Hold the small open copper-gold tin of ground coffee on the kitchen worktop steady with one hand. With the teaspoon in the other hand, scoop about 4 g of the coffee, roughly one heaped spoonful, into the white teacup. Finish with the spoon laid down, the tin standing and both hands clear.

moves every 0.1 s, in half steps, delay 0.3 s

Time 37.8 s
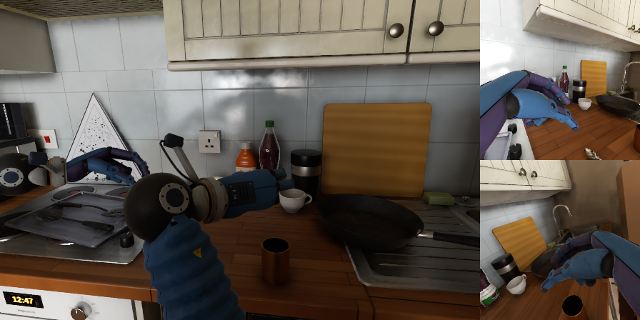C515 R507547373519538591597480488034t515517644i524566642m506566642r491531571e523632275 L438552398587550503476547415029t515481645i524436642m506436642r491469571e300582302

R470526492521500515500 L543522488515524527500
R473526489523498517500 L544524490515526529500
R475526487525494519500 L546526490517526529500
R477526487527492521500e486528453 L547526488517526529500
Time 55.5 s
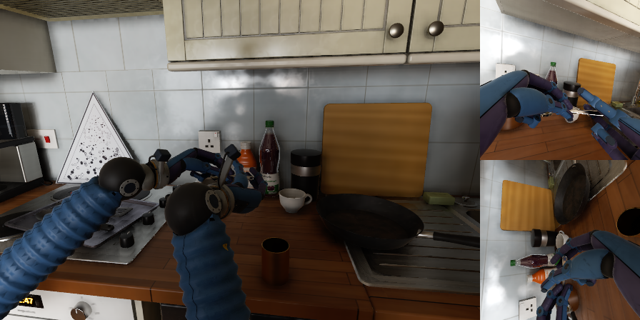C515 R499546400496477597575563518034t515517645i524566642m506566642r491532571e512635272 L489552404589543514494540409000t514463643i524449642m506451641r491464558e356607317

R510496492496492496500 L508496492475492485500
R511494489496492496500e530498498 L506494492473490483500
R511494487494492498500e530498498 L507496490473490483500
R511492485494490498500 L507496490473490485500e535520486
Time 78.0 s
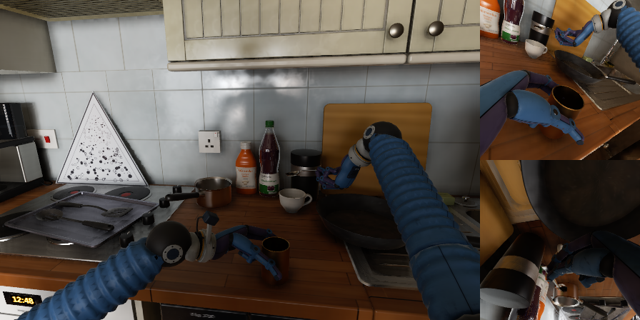C515 R563567457454518587493597476000t514536644i523547643m506547643r491536558e567574302 L517591374588541475472501404067t515502643i523421642m507418642r491464558e364617310

R488490497500500464500e506486502
R488490497502500464500
R486490497502502464500
R484488497502502464500
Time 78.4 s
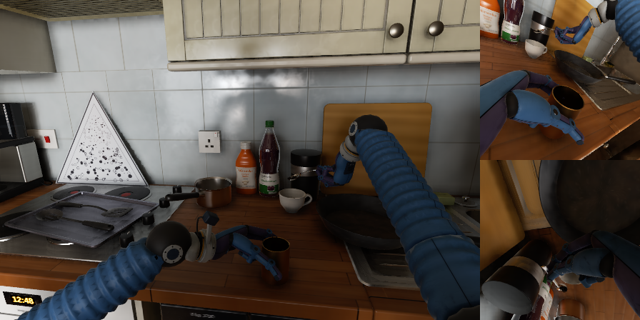C515 R562566458461527588516596478000t514536644i523547643m506547643r491536558e568572303 L517591374588541475472501404067t515502643i523421642m507418642r491464558e364617310

R482488497502500464500
R482490497502500464500
R480490497502500464500
R478490497500500464500t504513499i498493496m500493496e496488508
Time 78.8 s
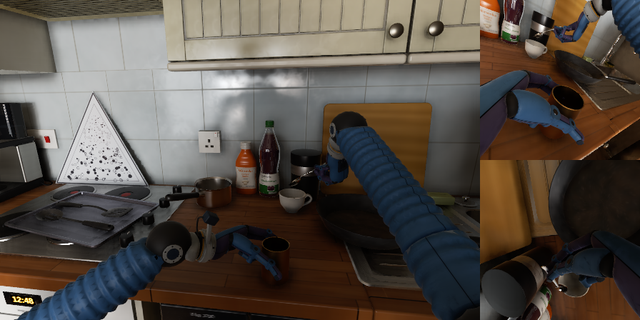C515 R560566458470535589542589479000t514536644i523547643m506547643r491536558e570571302 L517591374588541475472501404067t515502643i523421642m507418642r491464558e364617310

R474490497500502464500e494488508
R474492497502502464500e492492508
R472490497502500464500e490492508
R472488497502500464500e490492508
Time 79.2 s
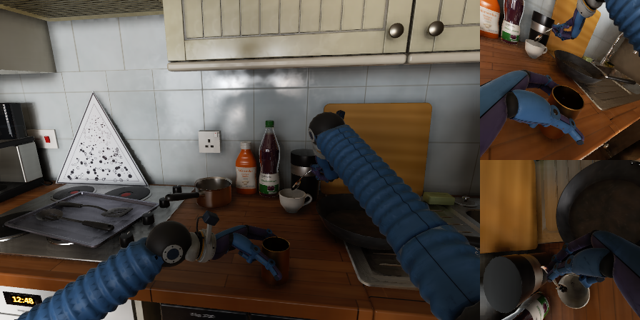C515 R557565458480540589564574481000t515536644i523547642m506547643r491536558e571569302 L517591374588541475472501404067t515502643i523421642m507418642r491464558e364617310

R470488498502500464500e489492511
R470492498502500464500
R470490498502500466500
R470490496502502468500
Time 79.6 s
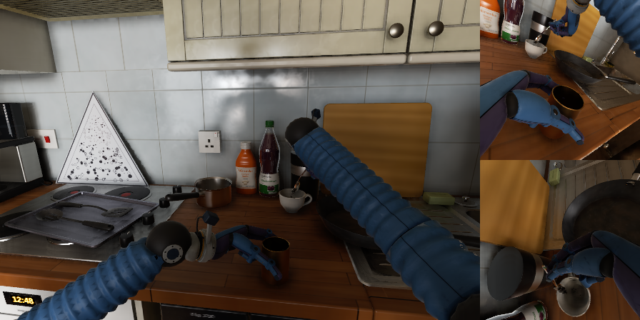C515 R553564457490542590580558482000t515536644i523547642m506547643r491536558e570567303 L517591374588541475472501404067t515502643i523421642m507418642r491464558e364617310

R476490497501502472500
R480492497501500478500 Lt502489503
R486488497501500484500
R492482496501500490500e494488508
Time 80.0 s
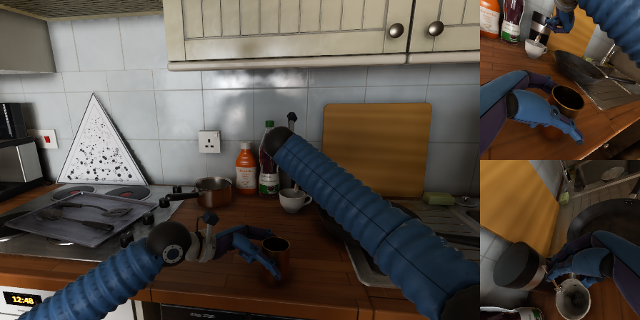C515 R548563457501542591592536482000t515536644i523547642m506547643r491536558e569566304 L517591374588541475472501404067t515502643i523421642m507418642r491464558e364617310

R494470498
R496460498 Lt499490501i499508499m500510498
R496456498
R498454498
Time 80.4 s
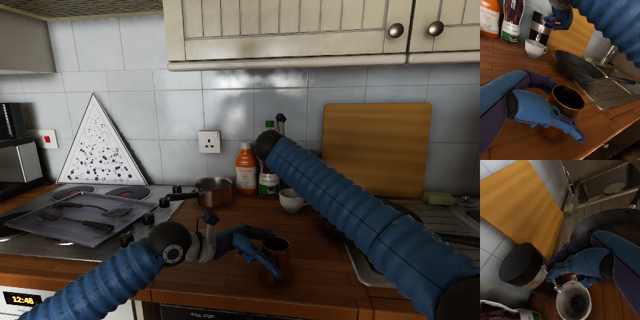C515 R545560457507541591596524482000t515536644i523547642m506547643r491536558e568564305 L517591375588541475472501404066t516500644i523421642m507418642r491464558e364617310

R498462498
R498474496e496486506
R498484496
hold
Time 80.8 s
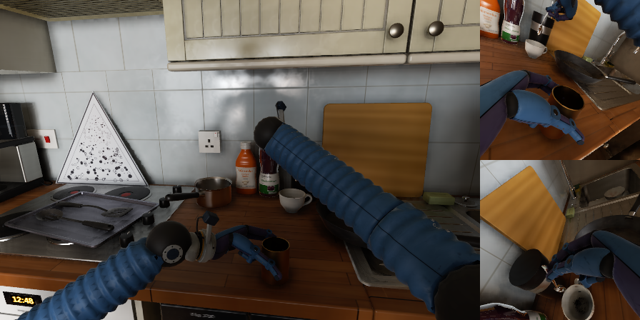C515 R545553457507541591595524482000t515536644i523547642m506547643r491536558e568561307 L517591374588541475472501404067t515502643i523421642m507419642r491464558e364617310

hold
Lt500489502i500506499m499508498
R494496496496498502500t502512499m499493496 Lt500495501i500503499m500504499
R488500493492498506500 Lt500501500i499500500m501500500
R481504485485496515500t502511499i499494497 Li500499500m500499500
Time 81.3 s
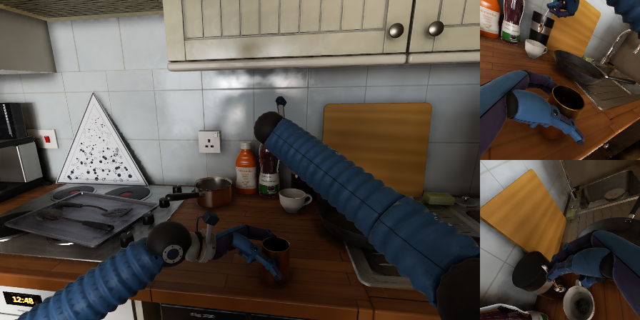C515 R545550457507541591595524482000t515536644i523547642m506547643r491536558e568559307 L517591374588541475472501404067t515502643i523421642m507419642r491464558e364617310

R473508479477494521500
R469508476471492525500 L498494498t501500500i500499500m500499500
R465512474467490528500m500494497 Lt500501500i500498500m500499500
R463514474467490528500e479492515 Lt500505499i500494500m500494500r500501501
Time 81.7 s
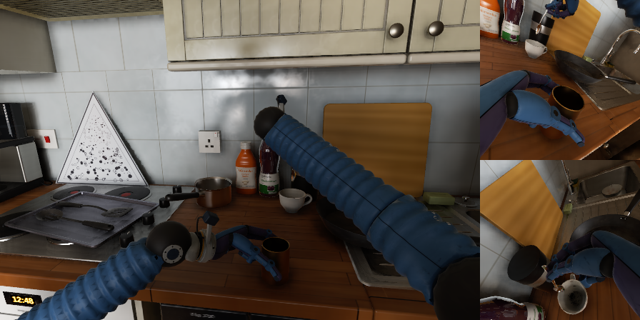C515 R542551455501549587594530482000t515535644i524547642m506547643r491536558e567559307 L517591374588541475472501404071t515504643i523420642m507417642r491464558e364617310

R461516474467490528500e477490515 Lt500508500i500488500m500490500r500502506
R465518474467490530500 Lt500510499i500487500m500488500r500502506
R465522474465492530500 L498494498t501507500i500489500m500490500r500502507
R465530474465492530500 L492494500t500508499r500502506
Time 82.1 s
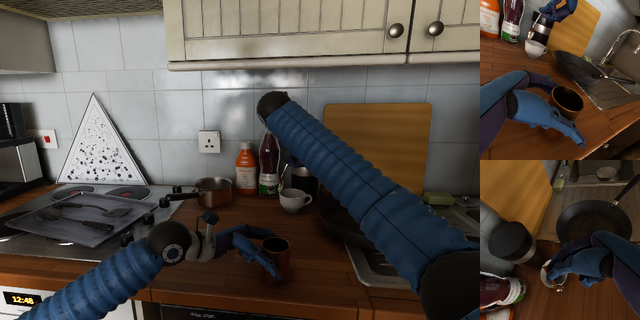C515 R535555449487564575589542480000t515535644i524547642m506547643r491536558e564558309 L517590374588541475472501404075t515506642i523417642m507415643r491464558e364617310

R463530476467490530500 L482488503t500503499r500502505
R463532476467490530500 L468482508t500500499r500501503
R465532474467490528500 L456478510t500499499r500500502
R465534474467490528500e469492518 L451474512r500500501
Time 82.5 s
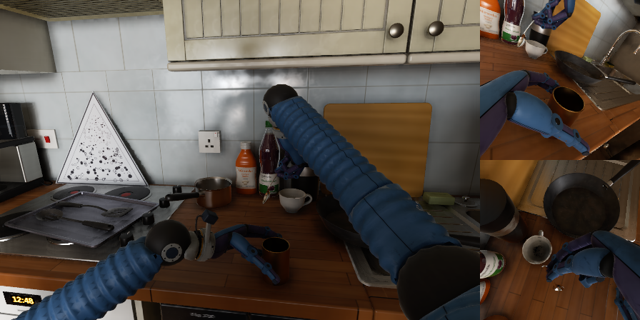C515 R526563442464576554578556472000t515535644i524547642m506547643r491536558e559558312 L516590375588541475472501404100t515517642i523402642m507401643r491468568e364617310

R463536476467490530500e479478515 L451470512
R465536476465490530500t501510499i498494498m500495498e483470513 L453460512
R467534474467490530500e483470515 L455448512
R467538474467490530500e477472515 L455442512
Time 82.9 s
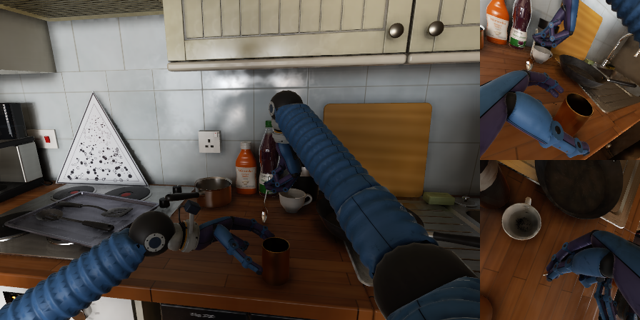C515 R517571436445577531568563463000t515537644i524547642m506545642r491536558e553559315 L507586377588541475472501404100t515516641i523402642m507401643r491468570e357614311

R467538476469492528500t500509499e477466517 L456434510
R475532481477494519500i499495498e477474515 L466446508
R492516490e481488511 L484472503
R500500496498500502500t501510499e486494507 L496492498
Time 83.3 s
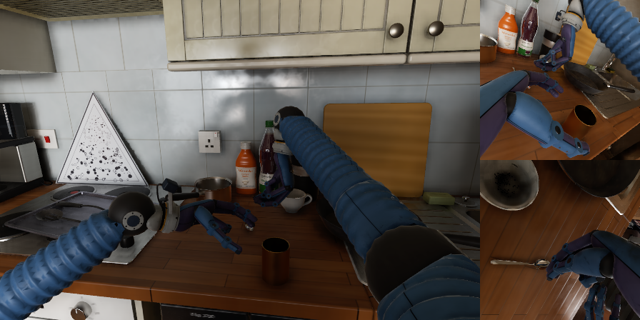C515 R509579429427568508557566451000t515538644i523545642m506545642r491536558e551554317 L497575380588541475472501404100t515516641i523402642m507401643r491468570e350609313

hold
Rt501504499i499497499m500497498r500501499
Rt500502500i499498500m500498499r500499501
Rt501502499m499499499r500498503
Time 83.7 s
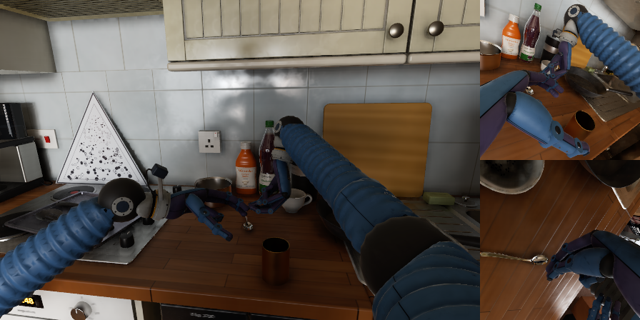C515 R507583428423564502554566447000t515538643i524545642m506545642r491536558e549551318 L494570381588541475472501404100t515516641i523402642m507401643r491468570e347606315

Ri500499500r500497505
R500496496i500499499r500498505
Rt501501500m500499500r500499504
Rr500499503
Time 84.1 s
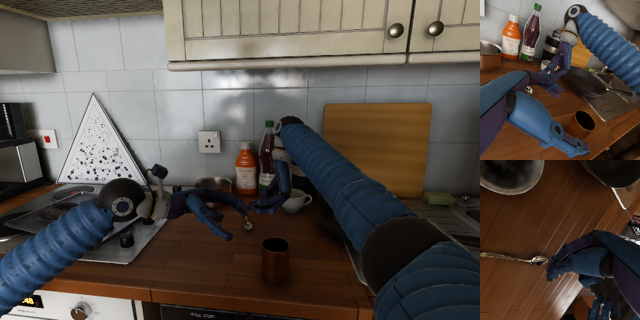C515 R507583428423564502554566447000t515537643i524545643m506545642r491535560e550551318 L494570381588541475472501404100t515516641i523402642m507401643r491468570e347606315

Rr500499502
Rt500503499
Ri499498499m500498499
hold
Rt500500499m500499499
Ri500498499r500500501
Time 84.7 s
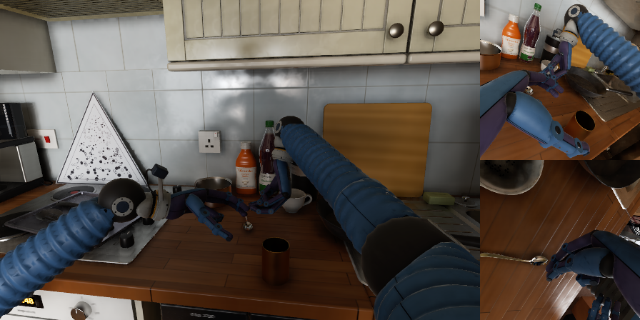C515 R507583427423564502554566447000t515537643i524546642m506545642r491532566e550551318 L494570381588541475472501404100t515516641i523402642m507401643r491468570e347606315

hold
Rr500500501
hold
Rr500500501
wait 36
Rt500500499
Rt500500499
Rt500500499
Rt500499500i499498499 L498496498
R498496498502498496500t500495501i500502500m500502500r500500501 L494494498
R496496502502494492500t500489501i500508500m501510500r500499502 L490492497
R494496506503490486500t500485501i499514501m501513500r500499503e473466515 L484490497
R492496508507486480500i500512500m500512500 L476490497
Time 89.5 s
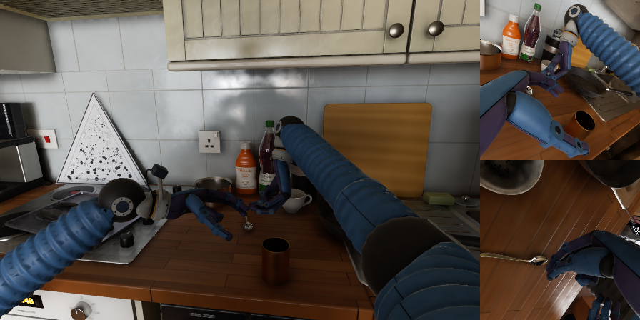C515 R507583428424565502554566447000t515538643i525546642m506546642r491532568e550551318 L494570381588541475472501404100t515516641i523402642m507401643r491468570e347606315

R491496510509482474500i499507500m500506500e467456520 L470488498
R489500513506480470500e457450520 L466486496
R489496515508480470500e457452520 L466484498
R491496512508480470500e457462518 L466486498
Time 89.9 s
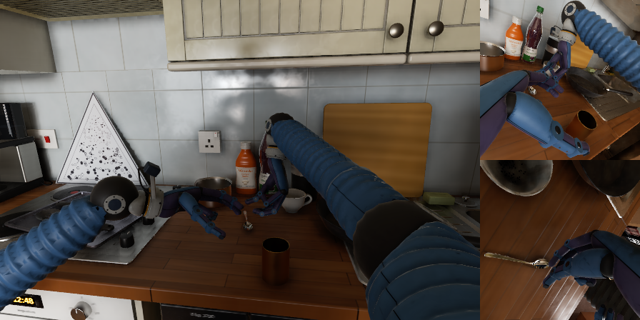C515 R506584429432573498566560455022t515523644i524560643m506560642r491531571e547547319 L490569381588541475472501404100t515516641i523402642m507401643r491468570e344605315

R491498510508480470500e457476516 L468486496
R489500511508480470500 L468486496
R491500512508480470500 L468486498
R491498512508480470500 L468486498
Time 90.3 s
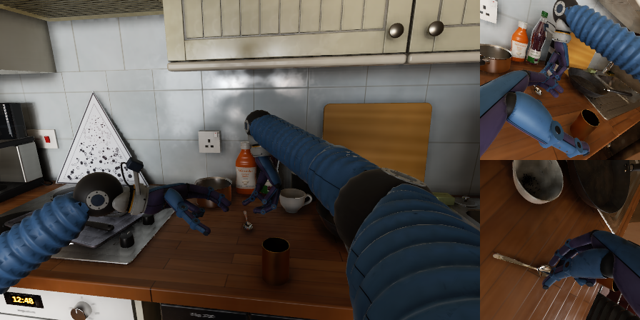C515 R505585432448585494582548467024t515522644i524561643m506561642r491531571e542537322 L483567381588541475472501404100t515516641i523402642m507401643r491468570e338604313

R489500511508480470500 L472486497
R491502510509480472500 L476488497
R491502510509480472500 L482490497
R491502510508480470500 L490492497
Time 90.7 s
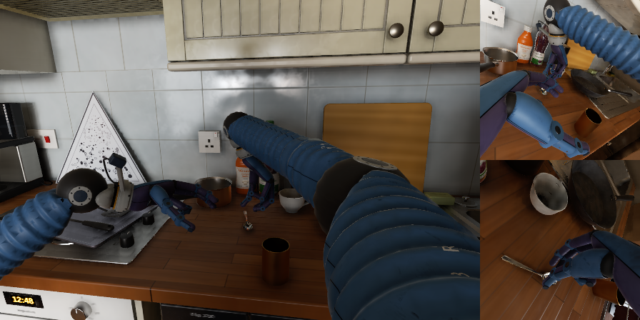C515 R504586436469595493594529483024t515522644i524561643m506561642r491531571e536534324 L476564380588541475472501404100t515516641i523402642m507401643r491468570e332602312

R492506508509482472500 L496494496
R494514506507484478500
R496524502505488484500
R498530500503494490500
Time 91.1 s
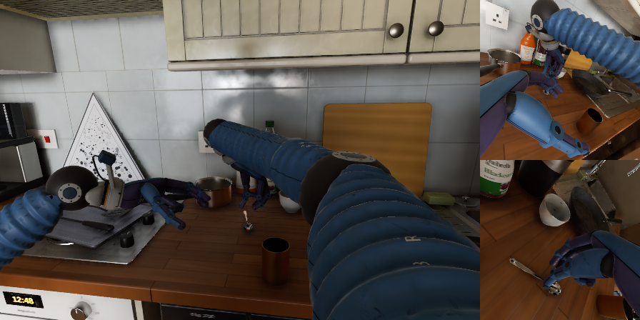C515 R502587439494600497600506501024t515522644i524561643m506561642r491531571e531533325 L472563380588541475472501404100t515516641i523402642m507401643r491468570e329601310

R500530498e480514503
R500524498
R500514498
R500508496
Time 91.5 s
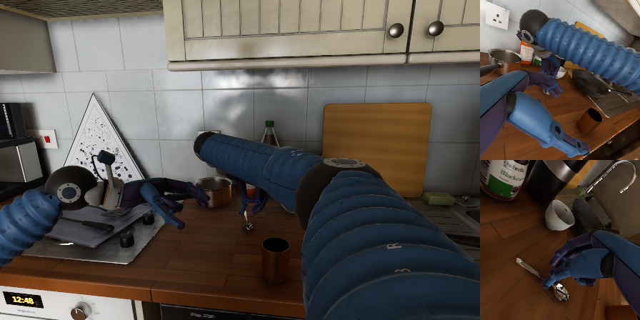C515 R502592440505600500600495508024t515522644i524561643m506561642r491531571e530535325 L471563380588541475472501404100t515516641i523402642m507401643r491468570e328601310

hold
L502496498
hold
hold
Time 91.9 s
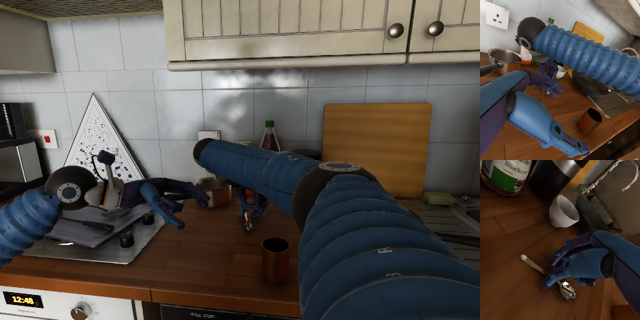C515 R502597440505600501600495509024t515522644i524561643m506561642r491531571e529536325 L471563380588541475472501404100t515516641i523402642m507401643r491468570e328601310

hold
hold
R506496496 L506496496
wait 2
L502498498
hold
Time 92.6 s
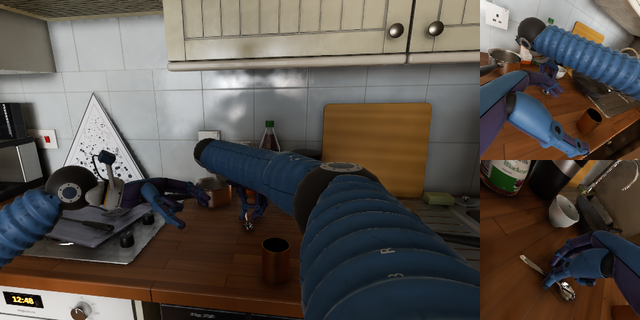C515 R502597440505600501600495508024t515522644i524561643m506561642r491531571e530536325 L472563380588541475472501404100t515516641i523402642m507401643r491468570e329601311

Rt500501500i500498500m500499500
R502498496i500499500
R500500494500502500500t500505500i500497499m500498499r500500499
R498504492t500501500m500499500r500501500
R496506490500502500500i500499500
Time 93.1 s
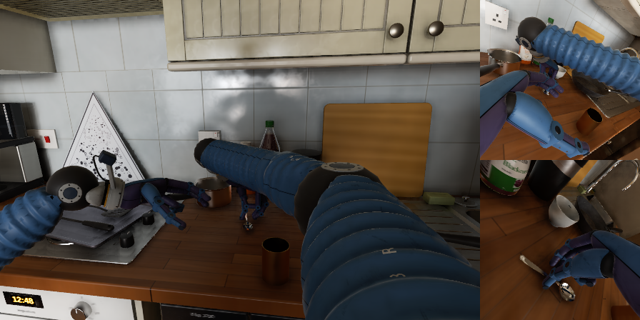C515 R502597440505600501600495508024t515522644i524561643m506561642r491531571e530536325 L472563380588541475472501404100t515516641i523402642m507401643r491468570e329601310

R498506492500502500500t500504500i500498500m500498500r500500499
R500504496t500502500m500498500r500499500
R502504496t500503500m500498499
Rt499500500m500499500r500500501
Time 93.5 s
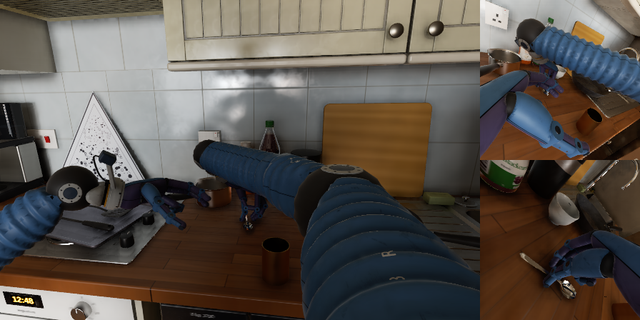C515 R502598439505600500600495507019t515525644i524558642m506559642r491532570e530537325 L472563380588541475472501404100t515516641i523402642m507401643r491468570e329601311

Rt500502500i500498501m500498501
Rt500505500i500496501m500496501
Ri500495500m500495500
Ri500494500m500494500
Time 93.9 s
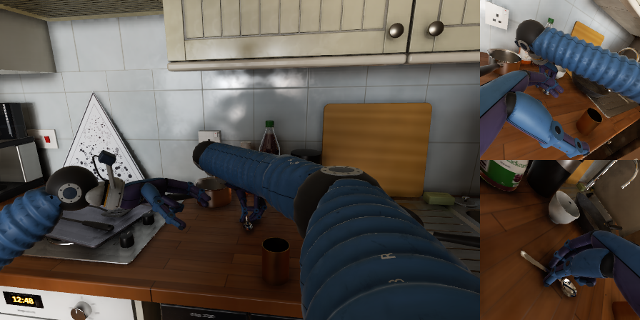C515 R501599439505600501600495507016t515526644i524556642m506557642r491531571e530537325 L472563380588541475472501404100t515516641i523402642m507401643r491468570e329601310

Rt500505500i500494500m500494500
Ri500494500m500494500
Rt500501500i500498499m500498499
Rt500505500i499498498m500499498r500500499
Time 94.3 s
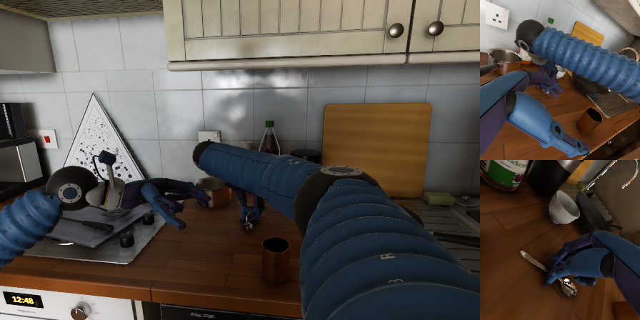C515 R501599439505600500600495507009t515528644i524551643m506552642r491531571e530537325 L472563380588541475472501404100t515516641i523402642m507401643r491468570e329601311

Rt500510500i499497498m500497498r500500496 L502496498
Rt500511500i499496498
Rr500500496
Rt501510500m499496498r500501496
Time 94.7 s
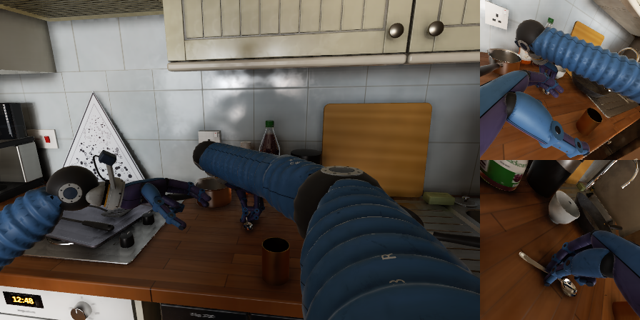C515 R501599439505600500600495507005t515528644i524548642m507548642r491531570e530537325 L472563380588541475472501404100t515516641i523402642m507401643r491468570e329601311

Ri499496499
Rr500501496
hold
Rr500501497
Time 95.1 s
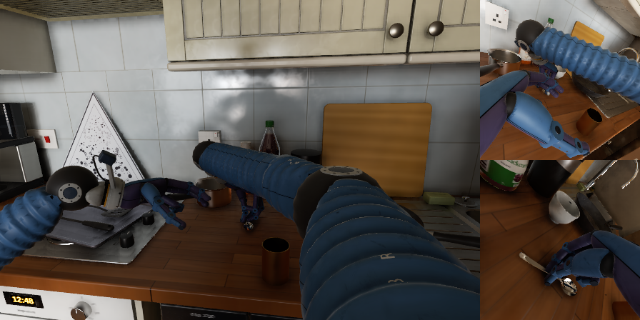C515 R501599439505600501600495507004t515529644i524548642m507548642r491532565e529537325 L472563380588541475472501404100t515516641i523402642m507401643r491468570e329601311

Rr500501497
hold
Rr500502498
hold
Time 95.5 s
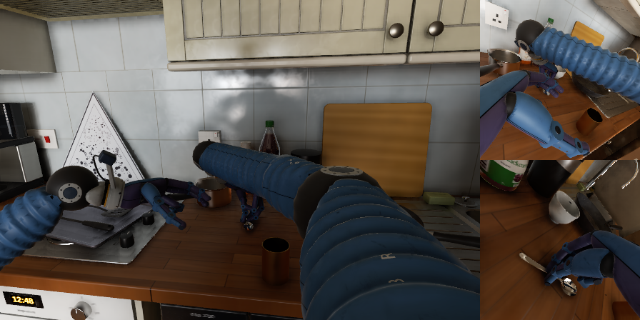C515 R501599439505600501600495507004t515529644i524547642m506548642r491533560e530537325 L472563380588541475472501404100t515516641i523402642m507401643r491468570e329601311

hold
R502498496
R502492496
R504482496
R504472492
R501472480
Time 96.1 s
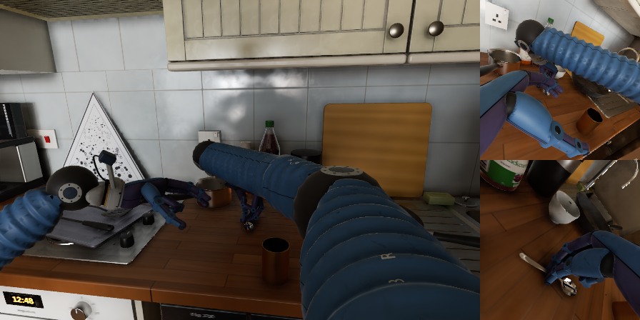C515 R501599439505600500600495507004t515529644i524547642m506548642r491535558e530537325 L472563380588541475472501404100t515516641i523402642m507401643r491468570e329601311

R500480470
R502490462
R502500460
R502510468e518508495
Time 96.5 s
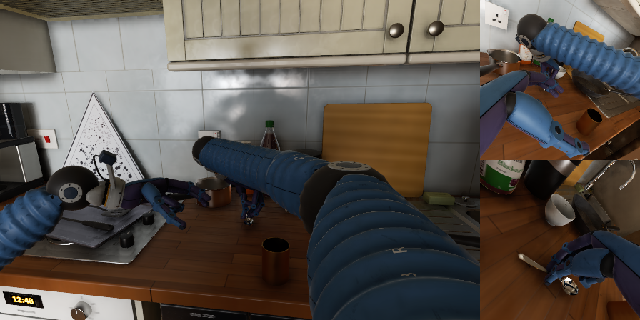C515 R501595438505600501600495507003t515530644i524548643m506548642r491535558e532535325 L472563380588541475472501404100t515516641i523402642m507401643r491468570e329601311

R501516480
R501514490
R500512496
R500508498
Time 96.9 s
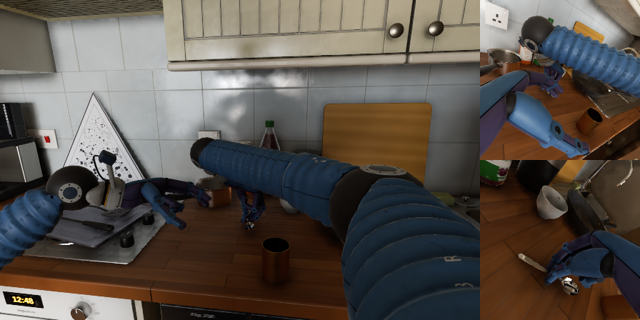C515 R502595431505600501600495507003t515530644i524548643m506548642r491535558e541536323 L472563380588541475472501404100t515516641i523402642m507401643r491468570e329601311

R502504498
hold
hold
Rt501505500i499498499m500498499
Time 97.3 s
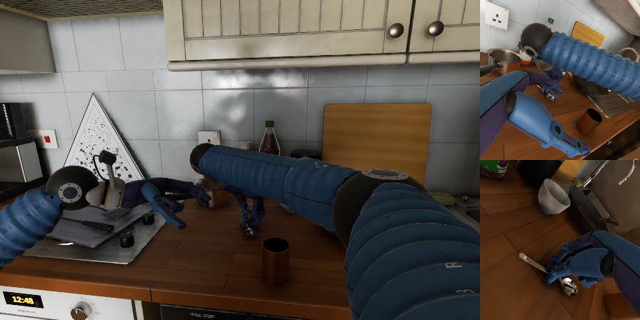C515 R501598430505600500600495507003t515530644i524548643m506548642r491535558e541538322 L472563380588541475472501404100t515516641i523402642m507401643r491468570e329601311

Rt500501500i500500501m500499500
Rt500499500i500501500m500501500
hold
Rt500499500i500501499m500501499
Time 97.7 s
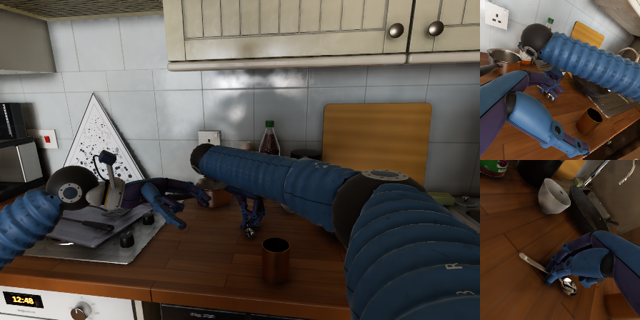C515 R501598430505600500600495507004t515529644i524548643m506548642r491535558e541538322 L472563380588541475472501404100t515516641i523402642m507401643r491468570e329601311

Rt500498500i500501499m500501499
Rt500494501i500506500m500505500r500500501
Rt500488500i500511500m500511500r500498506
Rt500487500r500498506
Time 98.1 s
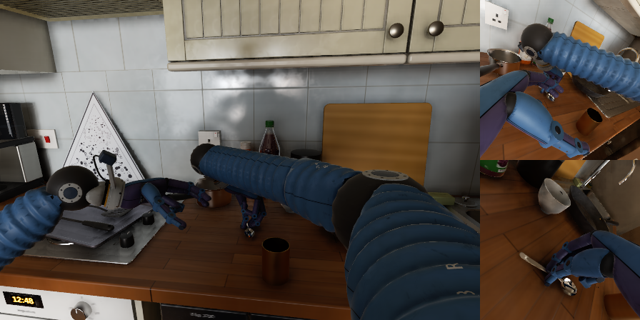C515 R502598430505600500600495507006t515528644i524549643m506550642r491535558e541538322 L472563380588541475472501404100t515516641i523402642m507401643r491468570e329601311

Rt500488499r500498507
Rt501492499r500498506
Ri499501500r500498505
Rr500499503
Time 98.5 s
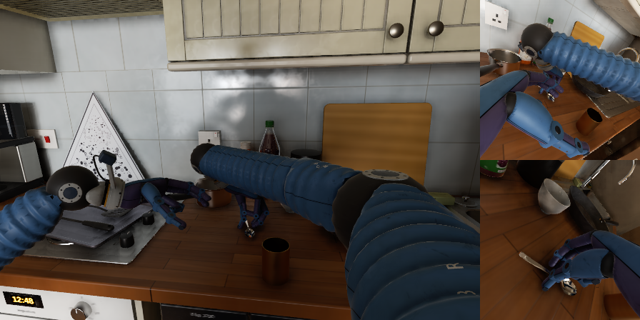C515 R502598430505600500600495507027t514518645i524560642m506560642r491533564e541538322 L472563380588541475472501404100t515516641i523402642m507401643r491468570e329601311

Rt500498500r500500502
Rt500499500
hold
Rt500501500
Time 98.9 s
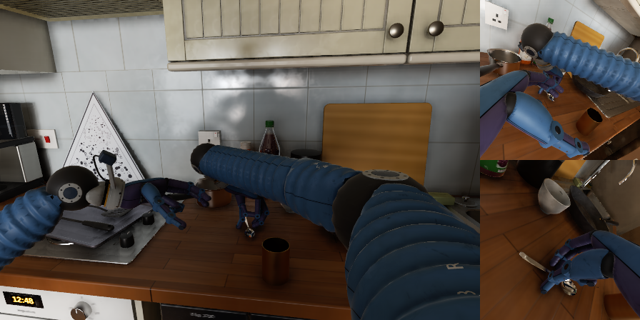C515 R502598430505600500600495507032t515515644i523561642m506561642r491531570e541538322 L472563380588541475472501404100t515516641i523402642m507401643r491468570e329601311

hold
Rt500502500
hold
Rt500502500
hold
Rt500502500
hold
Rt501503500
hold
hold
hold
Rt500501500
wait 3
R502494498
R502486498
R502472496
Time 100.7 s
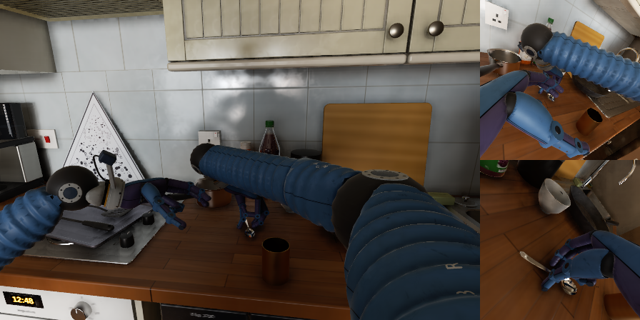C515 R501598430505600500600495507028t515518644i523561642m506561642r491531571e541538322 L472563380588541475472501404100t515516641i523402642m507401643r491468570e329601311

R504456496502500500500
R508446492506498500500
R513442485514496499500t500501500e535474488
R523442481524494499500t500502500
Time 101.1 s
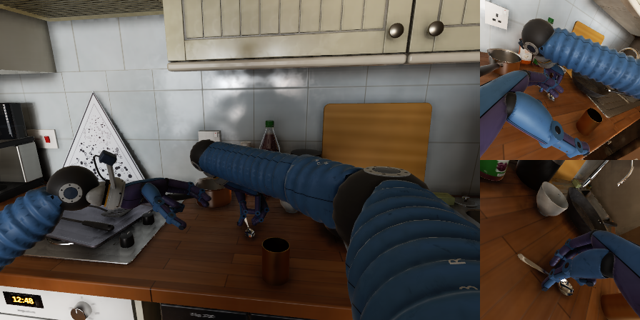C515 R502595430505600501600495507027t515519644i523561642m506561642r491531571e541537322 L472563380588541475472501404100t515516641i523402642m507401643r491468570e329601311

R531442476530490498500t500502500
R535446474534488498500
R535446472534488498500
R533448472534490498500e574486458
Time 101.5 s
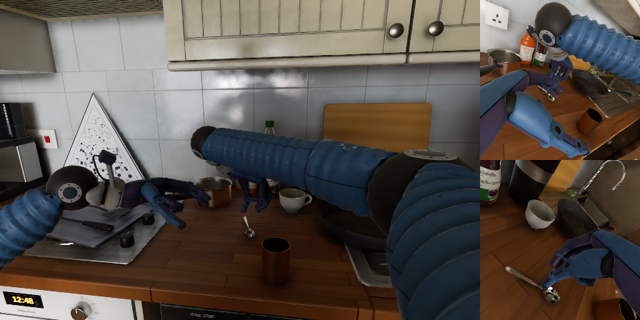C515 R505583428506599514599493510026t515521644i523561642m506561642r491531571e551531319 L472563380588541475472501404100t515516641i523402642m507401643r491468570e329601311

R531450474534490498500
R527458479528490499500
R521468483520494499500
R511480489512496499500
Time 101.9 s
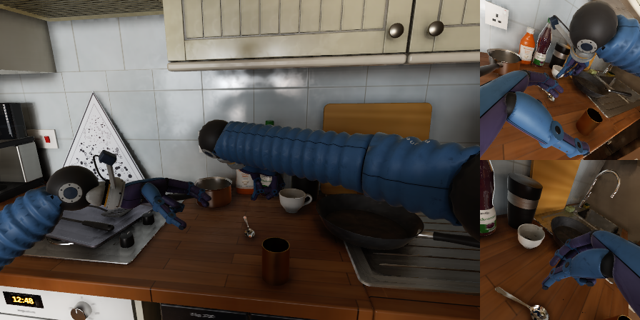C515 R511573424505593536598489515025t515521644i523561642m506561642r491531571e569527310 L472563380588541475472501404100t515516641i523402642m507401643r491468570e329601311

hold
hold
hold
hold
